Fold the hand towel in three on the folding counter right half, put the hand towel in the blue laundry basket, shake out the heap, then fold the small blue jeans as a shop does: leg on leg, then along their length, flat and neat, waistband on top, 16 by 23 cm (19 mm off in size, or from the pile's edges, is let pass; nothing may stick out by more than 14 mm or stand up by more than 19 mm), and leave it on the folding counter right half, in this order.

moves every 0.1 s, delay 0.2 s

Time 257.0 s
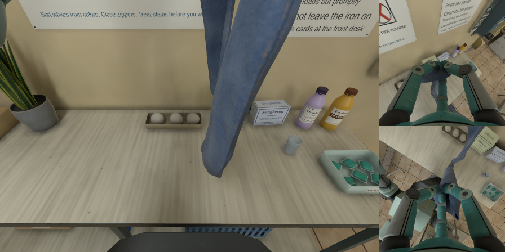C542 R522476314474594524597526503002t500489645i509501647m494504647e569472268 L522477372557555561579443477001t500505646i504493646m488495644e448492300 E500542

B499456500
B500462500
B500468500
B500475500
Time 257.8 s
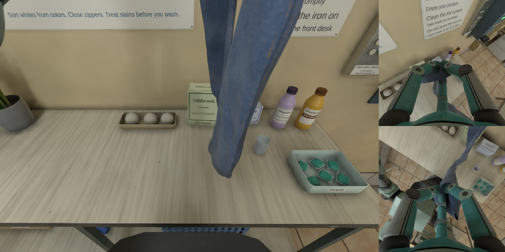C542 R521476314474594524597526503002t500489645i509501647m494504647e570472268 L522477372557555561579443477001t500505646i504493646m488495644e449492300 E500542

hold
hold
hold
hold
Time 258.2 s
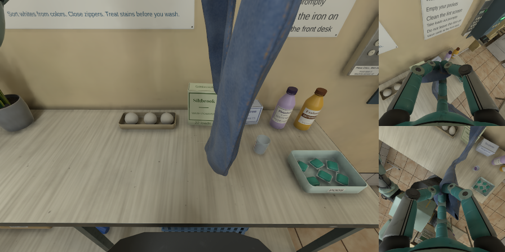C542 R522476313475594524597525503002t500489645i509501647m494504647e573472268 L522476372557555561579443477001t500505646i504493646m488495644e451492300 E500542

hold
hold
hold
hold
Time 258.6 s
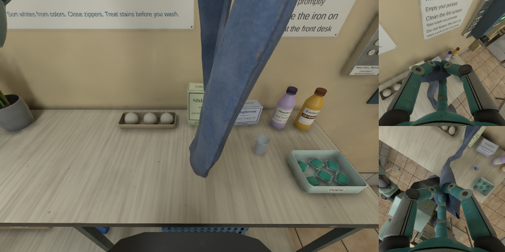C542 R522476313475594524597526503002t500489645i509501647m494504647e573472268 L522477372557555561579443477001t500505646i504493646m488495644e451492300 E500542

hold
L499499498
hold
hold
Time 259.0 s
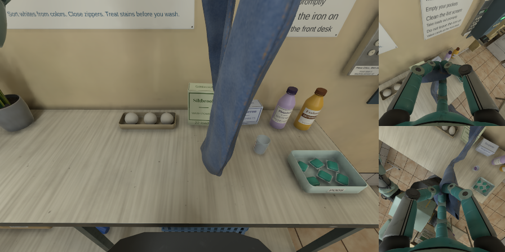C542 R522476313475594524597525503002t500489645i509501647m494504647e573472268 L522477372557555561579443477001t500505646i504493646m488495644e452492300 E500542

hold
hold
hold
R499499498
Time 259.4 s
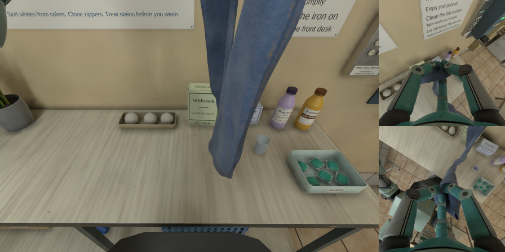C542 R522476313475594524597525503002t500489645i509501647m494504647e573472268 L522477372557555561579443477001t500505646i504493646m488495644e451492300 E500542

hold
hold
hold
hold
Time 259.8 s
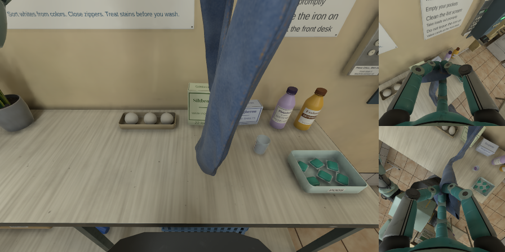C542 R522476313475594524597525503002t500489645i509501647m494504647e573472268 L522477372557555561579443477001t500505646i504493646m488495644e451492300 E500542

hold
hold
hold
hold
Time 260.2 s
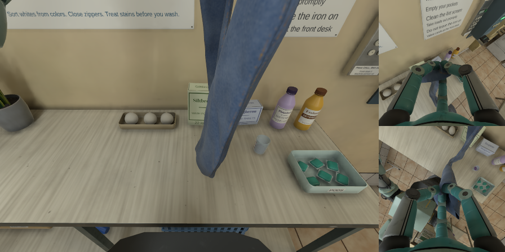C542 R522476313475594524597525503002t500489645i509501647m494504647e573472268 L522477372557555561579443477001t500505646i504493646m488495644e451492300 E500542

hold
hold
hold
hold
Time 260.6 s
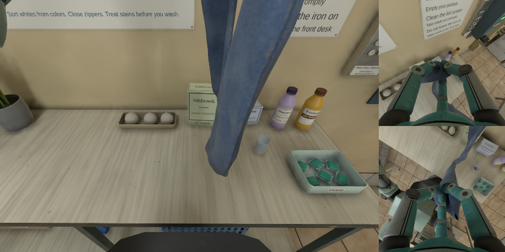C542 R522476313475594524597525503002t500489645i509501647m494504647e573472268 L522477372557555561579443477001t500505646i504493646m488495644e451492300 E500542

hold
hold
hold
hold
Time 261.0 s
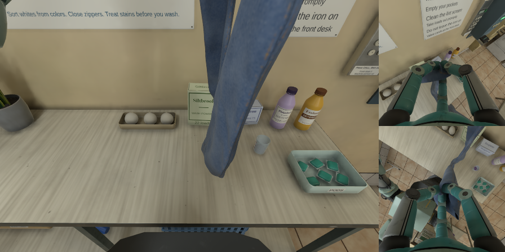C542 R522476313475594524597525503002t500489645i509501647m494504647e573472268 L522477372557555561579443477001t500505646i504493646m488495644e451492300 E500542

hold
hold
hold
hold
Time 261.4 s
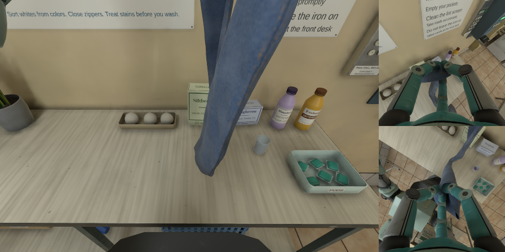C542 R522476313475594524597525503002t500489645i509501647m494504647e573472268 L522477372557555561579443477001t500505646i504493646m488495644e451492300 E500542

hold
hold
hold
hold
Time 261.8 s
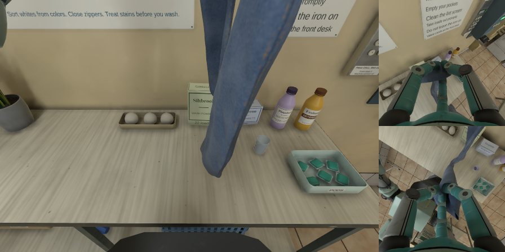C542 R522476313475594524597525503002t500489645i509501647m494504647e573472268 L522477372557555561579443477001t500505646i504493646m488495644e451492300 E500542

hold
hold
hold
hold
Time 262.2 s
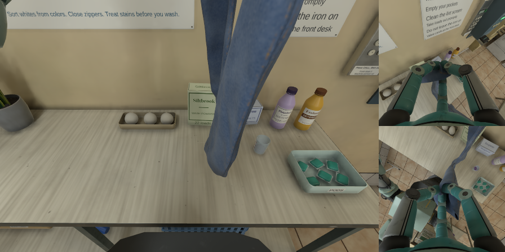C542 R522476313475594524597525503002t500489645i509501647m494504647e573472268 L522477372557555561579443477001t500505646i504493646m488495644e451492300 E500542

hold
hold
hold
hold
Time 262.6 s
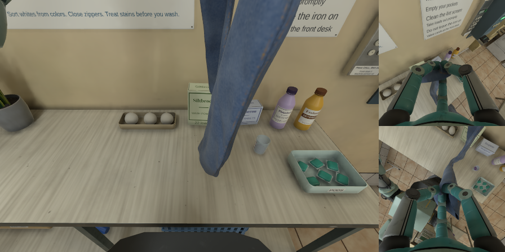C542 R522476313475594524597525503002t500489645i509501647m494504647e573472268 L522477372557555561579443477001t500505646i504493646m488495644e451492300 E500542

hold
hold
hold
hold
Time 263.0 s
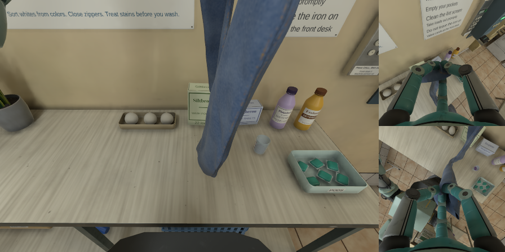C542 R522476313475594524597525503002t500489645i509501647m494504647e573472268 L522477372557555561579443477001t500505646i504493646m488495644e451492300 E500542

hold
hold
hold
hold
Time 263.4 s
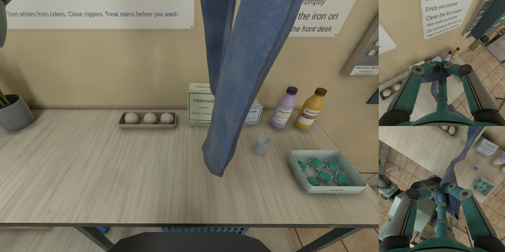C542 R522476313475594524597525503002t500489645i509501647m494504647e573472268 L522477372557555561579443477001t500505646i504493646m488495644e451492300 E500542

hold
hold
hold
hold
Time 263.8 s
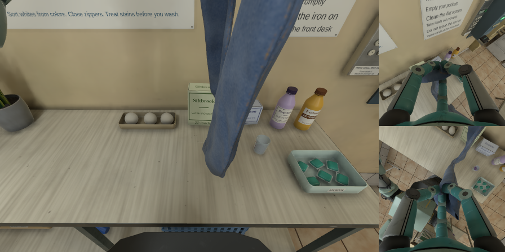C542 R522476313475594524597525503002t500489645i509501647m494504647e573472268 L522477372557555561579443477001t500505646i504493646m488495644e451492300 E500542

hold
hold
hold
hold
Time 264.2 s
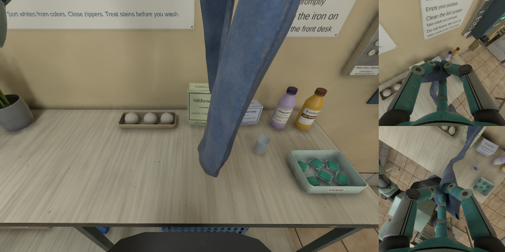C542 R522476313475594524597525503002t500489645i509501647m494504647e573472268 L522477372557555561579443477001t500505646i504493646m488495644e451492300 E500542

hold
hold
R503500500 L503500498503502502500
R506501501501500499500 L506501498506504505500
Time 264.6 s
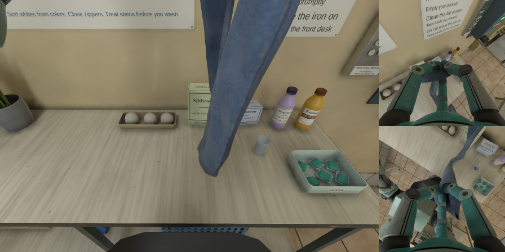C542 R522476313475594524597525503002t500489645i509501647m494504647e573472268 L522477372557555561579443477001t500505646i504493646m488495644e451492300 E500542

R510502502501500498500 L510502498509506507500
R511502503 L511502498509507508500
R511502502501501498500 L511502498510507508500
R511502503501501498500 L511501498510507508500
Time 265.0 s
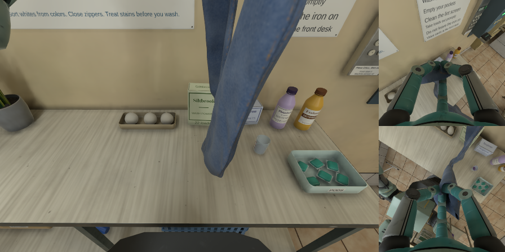C542 R524477314476594524597524503002t500489645i509501647m494504647e574473268 L525477372557554562581449471001t500505646i504493646m487495644e452492300 E500542

R510502503501501498500 L510502498510507508500
R510502503501500498500 L510502498509507508500
R510502502501500498500 L510502499509507508500
R510502502501500498500 L510502498509507508500
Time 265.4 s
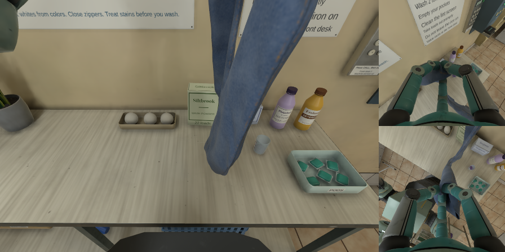C542 R528478316478594525597522502002t500489645i509501647m494504647e576473267 L528478372557553563582460459002t500505646i504493646m487496644e453493301 E500542

R511502503501501498500 L511501498510507508500
R511502503501501498500 L510501498510507508500
R511502503501500498500 L510501498510506508500
R510502503501500498500 L510502498510506508500
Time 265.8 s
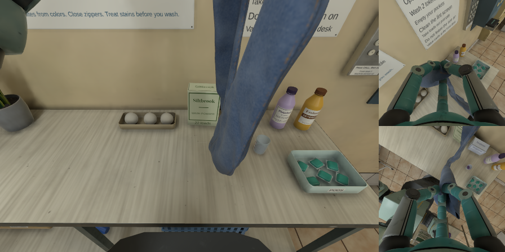C542 R532479317480594526598520502002t500489645i509501647m494504647e578473267 L532479372557552564582472450002t500505646i504493646m487496644e455493301 E500542

R510502503500500497500 L510502498510507508500
R509502502 L509503498509507508500
R504505501500501497500 L504505498506507508500
R498508500500501496500 L499508498503507507500
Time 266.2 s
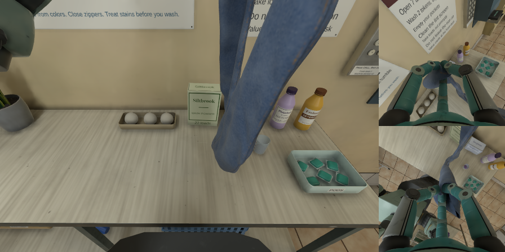C542 R536480319482595527598518502002t500489645i509501647m494504647e580474267 L536480372557550565580485442002t500505646i504493646m487496644e457494301 E500542

R494511499500501496500 L494510498500507506500
R492512499500500495500 L492512499499507505500
R491513499500500495500 L491512498498506505500
R491512499500500495500 L491512498498506505500
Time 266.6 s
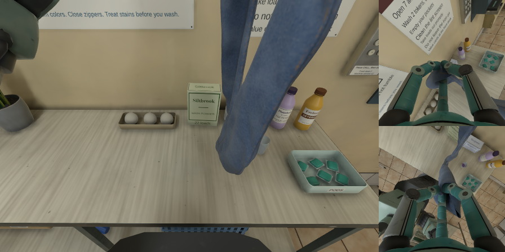C542 R536483319486595527599514501002t500489645i509501647m494504647e580474267 L536483372558552563576493435002t500505646i503493646m487497644e457495302 E500542

R491512499499501496500 L491512498498506505500
R491512498499501496500 L491512498498506505500
R488512498 L488512498498505506500
R484512498499500499500 L485512498497504506500
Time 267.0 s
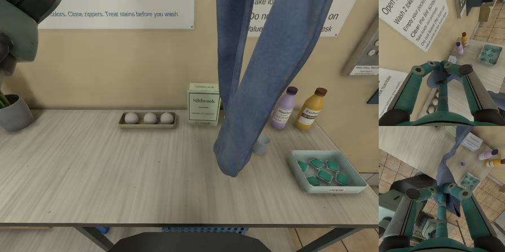C542 R534488320491596526600509501002t500489645i509501647m494504647e581475268 L534488372559557558572496430002t500505646i503493646m487497644e455496303 E500542

R481511499 L481511498497502505500
R480511499499500501500 L480511498496502505500
R479511499499500501500 L479510498496501505500
R479511498 L479510497496501505500
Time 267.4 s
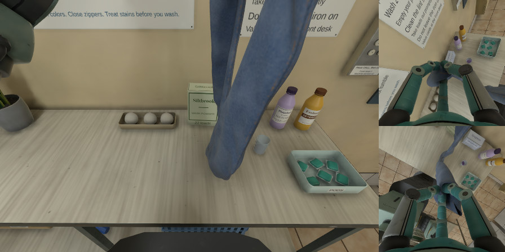C542 R530492320493596525600507500002t500489645i509501647m494504647e580476271 L530492372558562553569498428002t500505646i503493646m486497644e452497304 E500542

R480511498499499501500 L479510498496501505500
R480511498499499502500 L479510498496501505500
R480511498 L480511498496502506500
R480511499499500502500 L480510498496502505500
